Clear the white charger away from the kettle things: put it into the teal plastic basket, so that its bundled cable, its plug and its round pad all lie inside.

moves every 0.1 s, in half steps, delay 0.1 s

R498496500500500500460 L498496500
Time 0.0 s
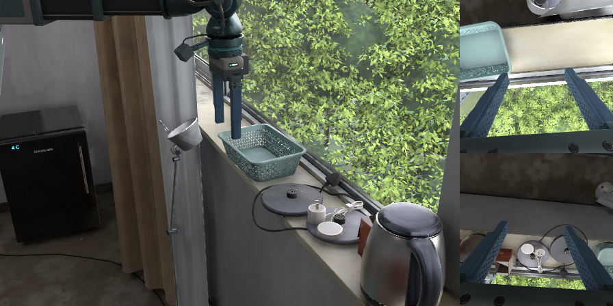C524 R501594484500600499464501593080e476531488 L499594655500600500464500593080e475531645

R508496506500500500460 L494496492
R522496514500498500460 L486496480
R546496526500496500500 L474496462
R570496538500496500463 L462496444
R586496548500496500500 L454496432
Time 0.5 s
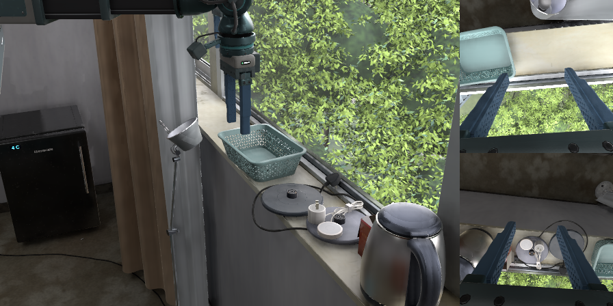C524 R510594490499600499462501592044e486531492 L495594648500600500464500593080e471531639

R590496550500494498500 L450496430
R590496550500494498500 L446496434
R588496550500494500500 L442496436
R588496550500494500500 L438496440
R588496548502494498500 L436496444
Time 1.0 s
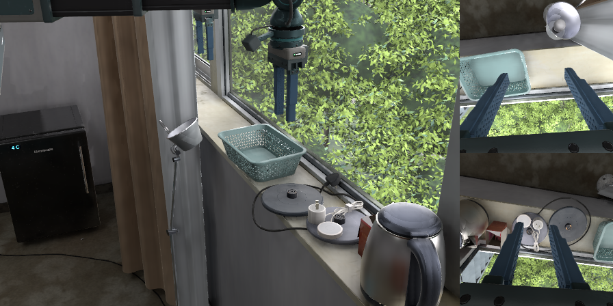C524 R535594503499600499457501590036e510531503 L481594630500600500464500593080e456531623

R588496550502494498500 L432496448
R588496550500494500500 L430496450
R588496550500494500500 L428496456
R588496548 L426496460
R576496542500496498500 L434496468
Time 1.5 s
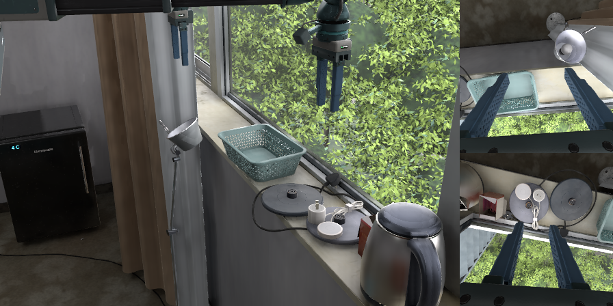C524 R559594516499600499453501588036e534531514 L463594617500600500464500593080e437531612

R554496532500496498500 L450496480
R528496518 L470496490
hold
hold
hold
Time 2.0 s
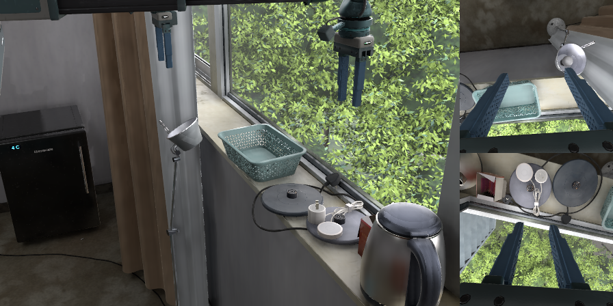C524 R567594520500600499451501587036e542531518 L456594614500600500464500593080e431531609

R498498500 L496500502
R498506500e502510500 L496508502e500510502
R498516500e502520500 L498518500e500520500
R498528500e502532500 L498528500e502532500
R498538500e502540500 L498538500e500540500
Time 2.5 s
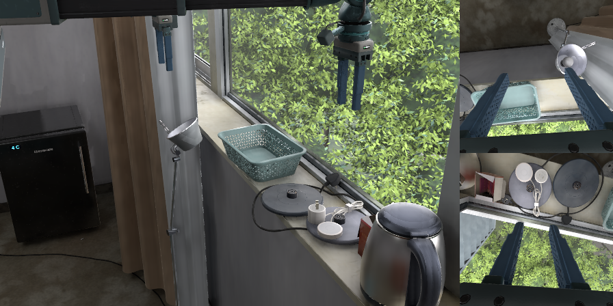C524 R567598520500600499451501587036e542535518 L456598614500600500464500593080e431535609

R496546500e502546500 L498548500e500546500
R496554500e502546500 L498556500e500546500
R498552500e502546500 L496554500e500546500
R498554500e504544502 L496554500e500544500
R498556502e502544502 L498556500e500544500
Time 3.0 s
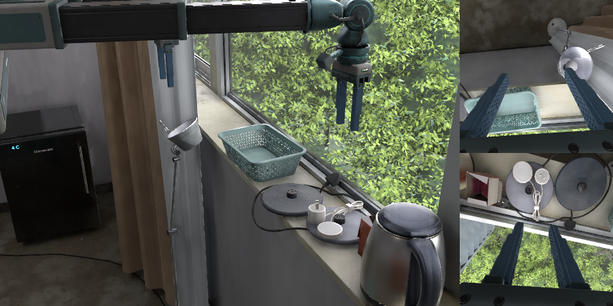C524 R567610520500600499451501587036e542547518 L456610614500600500464500593080e431547609

R496554502e502544502 L498556500e502544500
R498554500e502546500 L498556500e500546500
R498554500e502546500 L498554500e500546502
R498552500e502544500 L498554500e500544502
R496556500e502546500 L496556502e500546502
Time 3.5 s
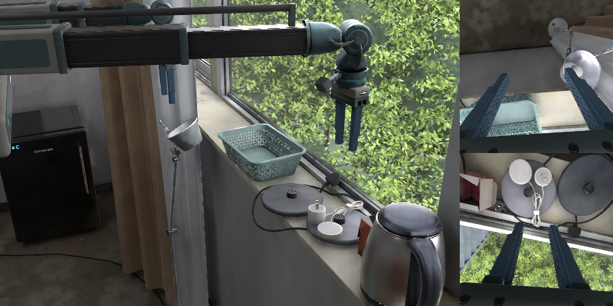C524 R567623520500600499451501587036e542560518 L456623614500600500464500593080e431560609

R496554500e502546500 L496556502e500546502
R498554500e502544500 L498556500e500544500
R498552500e504546502 L498554500e502546500
R498554500e504544502 L498556500e500544500
R498552502e502544502 L498554500e500544500
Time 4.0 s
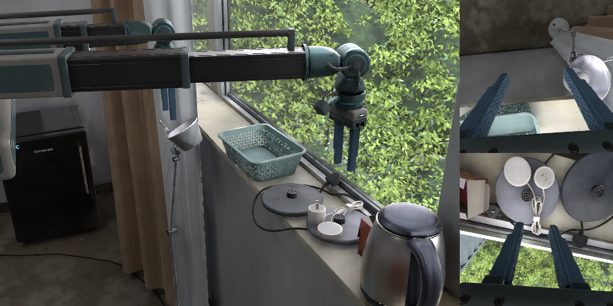C524 R567635520500600499451501587036e542572518 L456635614500600500464500593080e431572609

R498554502e502546502 L498554500e500546500
R498554500e502546500 L498554500e500546500
R498548500e502544500 L498550500e500544500
R498540500e502544500 L498542500e500544500
R498528500e502532500 L498528500e500532500
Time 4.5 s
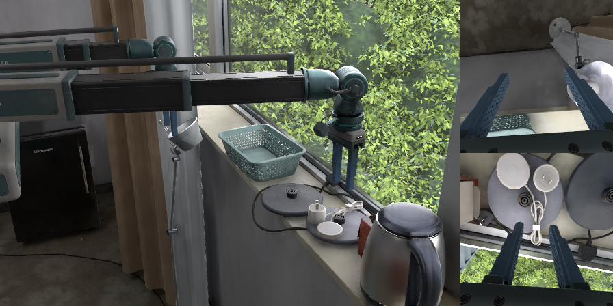C524 R567648520500600499451501587036e542585518 L456648614500600500464500593080e431585609

R498510500e502516500 L498512500e500516500
hold
hold
R502494504500496500500
R504496508500492500500
R504496508
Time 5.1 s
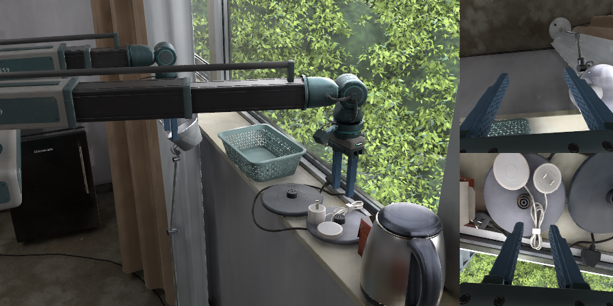C524 R567650521500600499450501586036e543587518 L456649614500600500464500593080e431587609

hold
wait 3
L498498502
R498506500e502510500 L498508502e500510502
R498522500e502526500 L496524500e500526500
R498540500e502540500 L498540500e500540500
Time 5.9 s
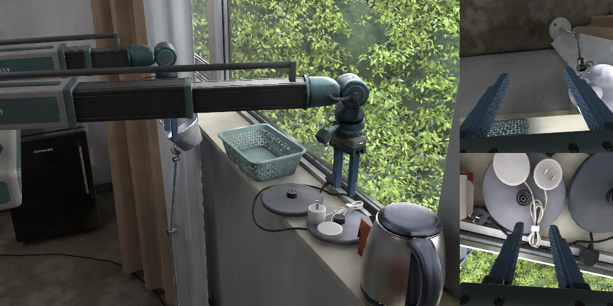C524 R568651522500600499448501586036e543589519 L456651615500600500464500593080e431589609

R498548500e502546500 L498550500e500546500
R498552500e502546500 L498552500e500546500
R498548500e502546500 L498548500e500546500
R498536500e502542500 L498538500e500542500
R498518500e502524500 L498520500e500524500
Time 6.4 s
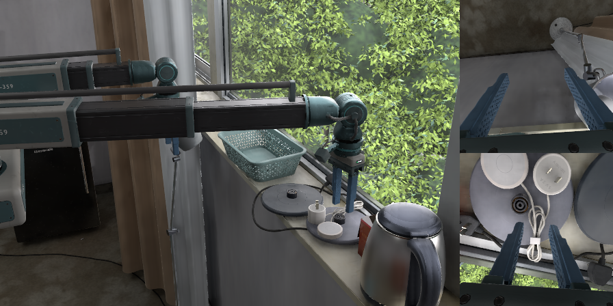C524 R568663522500600499448501586036e543601519 L456663614500600500464500593080e431601609

hold
hold
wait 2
R498496502500500500464
hold
hold
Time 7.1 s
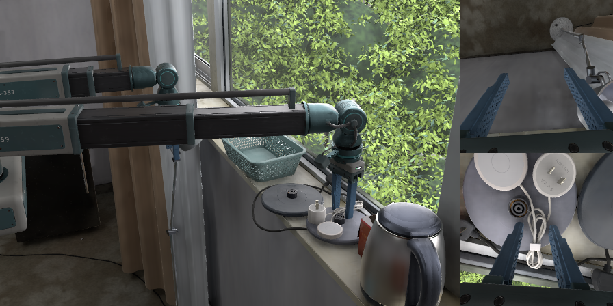C524 R568665522500600499448501586036e543602519 L456665614500600500464500593080e431602609

hold
hold
hold
hold
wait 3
R498490500 L498492500
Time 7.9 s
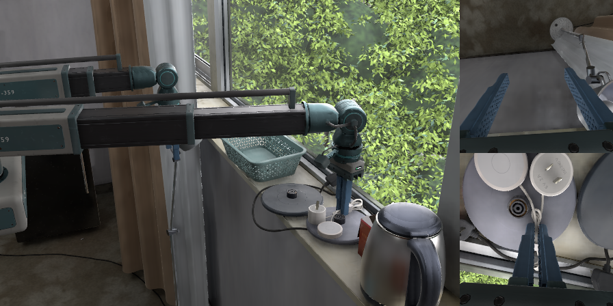C524 R568665522500600499448501586005e543602519 L456665614500600500464500593080e431602609

R498482500e500486500 L498482500e500486500
R498470500e500474500 L498470500e500474500
R498458500e500464500 L498460500e500464500
R498448500e500458500 L498450500e500458500
R498440500e500454500 L498442500e500454500
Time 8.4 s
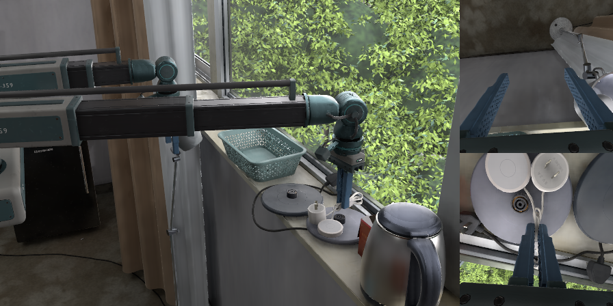C524 R568658522500600499448501586005e543595519 L456657614500600500464500593080e431595609

R498438500e500454500 L498438500e500454502
R498438500e500456500 L498438502e500456502
R496436500e500456500 L498438502e500456502
R496436500e500456500 L498438500e500456500
R498438500e502456502 L496440500e500456500
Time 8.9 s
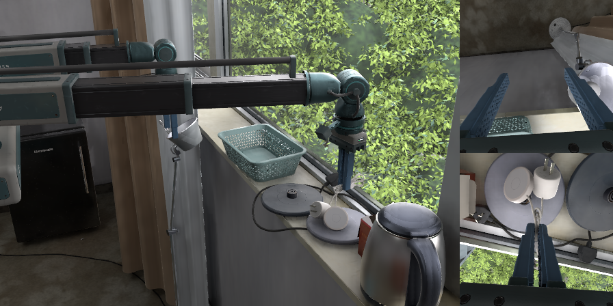C524 R568645522500600499448501586004e543582519 L456645615500600500464500593080e431582609

R498436500e502456502 L496436500e500456500
R498436502e502456502 L498438500e500456500
R498438502e502456502 L498440500e502456500
R498436500e502454500 L498438500e500454500
R498436500e502454500 L498438500e500454500
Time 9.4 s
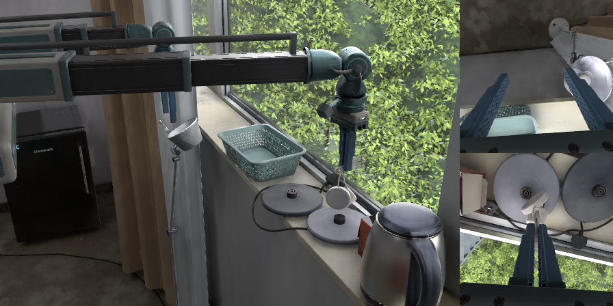C524 R568633522500600499448501586004e543569519 L456632614500600500464500593080e431569609

R498436500e502454500 L498438500e500454500
R498436500e502454502 L498438500e500454500
R496436500e500454500 L498438502e500454502
R496438500e500456500 L498440502e500456502
R498444500e502454500 L496446500e500454500
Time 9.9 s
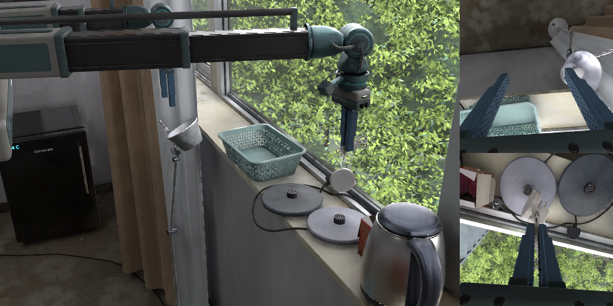C524 R568620522500600499448501586004e543557519 L456620615500600500464500593080e431557609

R498454500e502460502 L496456500e500460500
R498470500e502476502 L498472500e500476500
hold
hold
hold
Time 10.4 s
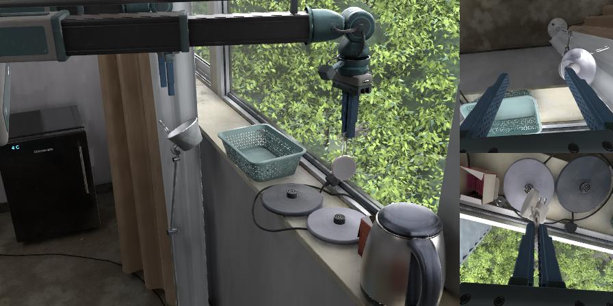C524 R568614522500600499448501586004e543551519 L456614614500600500464500593080e431551609

hold
hold
hold
hold
hold
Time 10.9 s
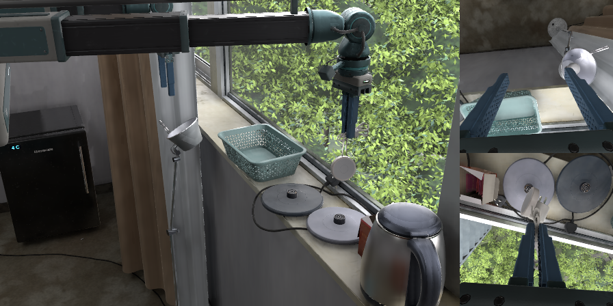C524 R568614522500600499448501586004e543551519 L456614614500600500464500593080e431551609

hold
hold
hold
hold
hold
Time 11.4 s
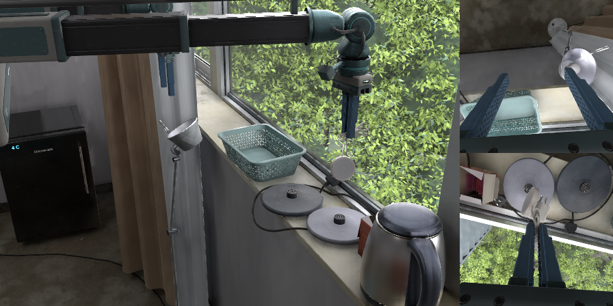C524 R568614522500600499448501586004e543551519 L456614614500600500464500593080e431551609

hold
hold
hold
hold
hold
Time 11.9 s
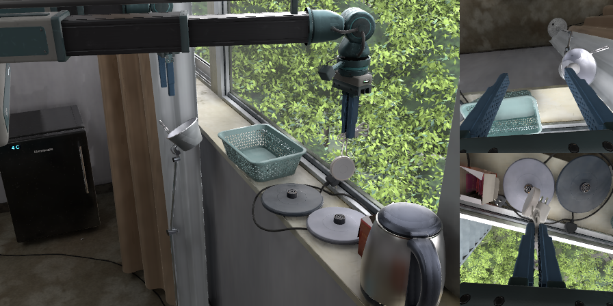C524 R568614522500600499448501586004e543551519 L456614614500600500464500593080e431551609

hold
hold
hold
hold
hold
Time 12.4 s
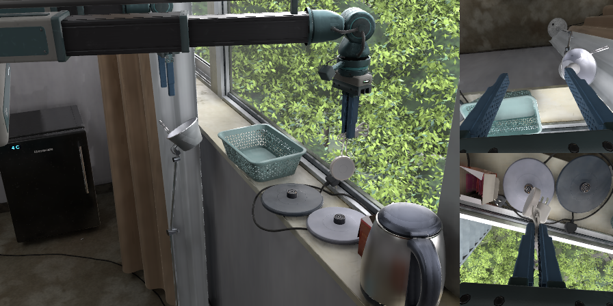C524 R568614522500600499448501586004e543551519 L456614614500600500464500593080e431551609

hold
hold
hold
hold
hold
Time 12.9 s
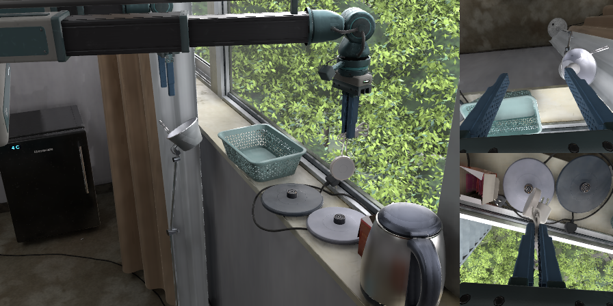C524 R568614522500600499448501586004e543551519 L456614614500600500464500593080e431551609

hold
hold
hold
hold
hold
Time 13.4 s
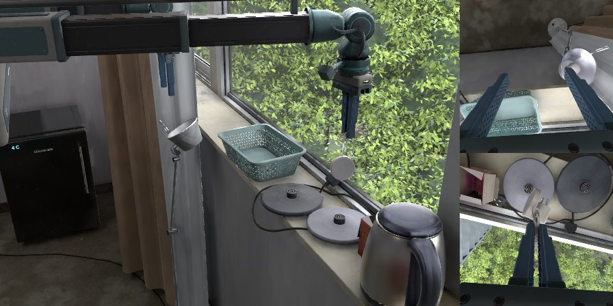C524 R568614522500600499448501586004e543551519 L456614614500600500464500593080e431551609

R492494510500498500500
R484494522500494500500
R476494540500488500500
R468494552500484500500
R458494570500480500500
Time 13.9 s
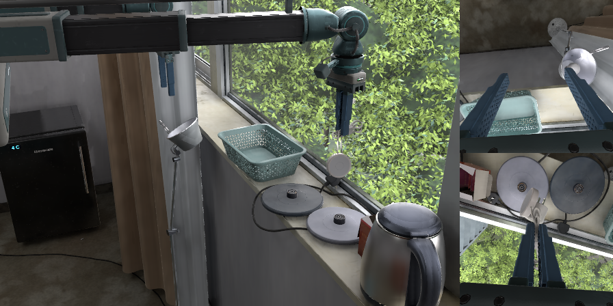C524 R564614529500600499442500581004e539551525 L456614614500600500464500593080e431551609

R450494584500476500500
R446494592500474500500
R446494592500474500500
R446494590500474500500
R446494590500474500500
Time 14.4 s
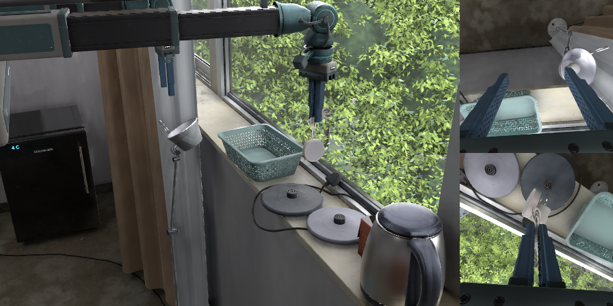C524 R551614552500600499425501566004e526551546 L456614615500600500464500593080e431551609

R448494590502474500500
R448496590502474500500
R448496590500474500500
R446496590500474500500
R446496590500474500500
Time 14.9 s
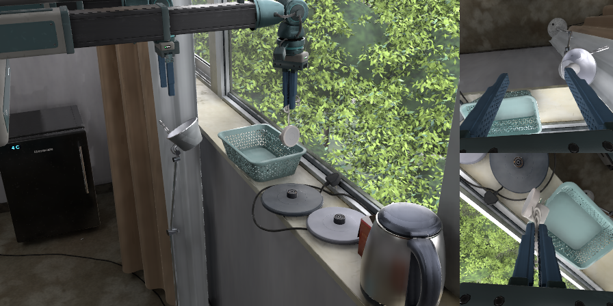C524 R537614576500600499411501546004e514551566 L456614615500600500464500593080e431551609

R448496586502474500500
R454496576502478500500
R462496562500482500500
R474496544500488500500
R482496526500492500500
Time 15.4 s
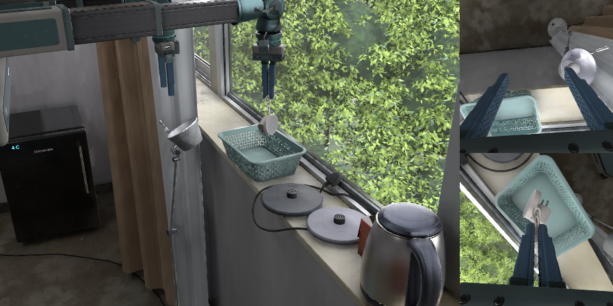C524 R527614594500600499404501529004e505551582 L456614615500600500464500593080e431551609

R490496512
hold
hold
hold
R498496500
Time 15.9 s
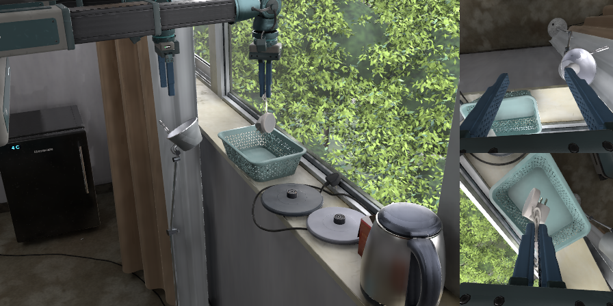C524 R526614596500600499404501528004e504551583 L456614615500600500464500593080e431551609

hold
hold
hold
hold
hold
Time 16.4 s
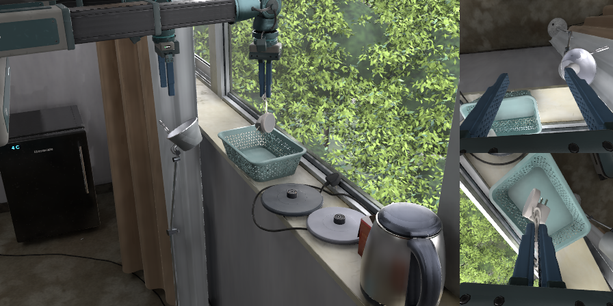C524 R525614596500600499404501528004e504551584 L456614615500600500464500593080e431551609

R498504498e500508500 L498506500e500508500
R498518498e500522500 L498518500e500522500
R498532498e500536500 L498534500e500536500
R498544500e500542500 L498544498e500542500
R498552500e500546500 L498554498e500546500
